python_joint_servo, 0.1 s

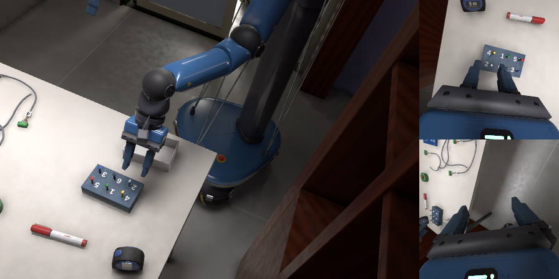R joints -17 20 96 9 -87 -151, 612 -19 201, 41 28 -87, -10 -93 -35, 94. L joints 29 21 79 -11 -75 -153, 566 535 114, 28 36 -89, 83 -56 3, 39. Torso joints 755. Camera 654 1027 884, -30 -55 -78, -95 28 17
right.servo_j([-0.295, 0.345, 1.678, 0.149, -1.521, -2.637])
right.gripper.move(0.094)
left.servo_j([0.512, 0.373, 1.374, -0.188, -1.310, -2.664])
left.gripper.move(0.039)
torso.move(0.755)

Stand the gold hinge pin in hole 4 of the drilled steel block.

right.servo_j([-0.295, 0.347, 1.675, 0.149, -1.520, -2.637])
left.servo_j([0.506, 0.280, 1.570, -0.186, -1.417, -2.680])
left.gripper.move(0.043)
